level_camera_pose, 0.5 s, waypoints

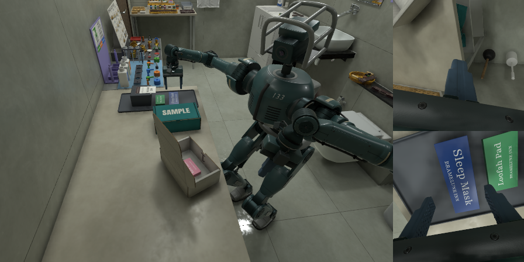R -119 631 1145, 0 100 -1, -99 0 -11, 74. L 223 546 447, -36 93 -7, 91 33 -25, 0. Base. Camera 1525, 1 65 76, 100 -2 0
R470658536500600499401500489074 L556636362464593493591533475000 B500500500

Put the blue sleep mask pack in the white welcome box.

R469675536500600499401500490073 L556636362464593493591533475004
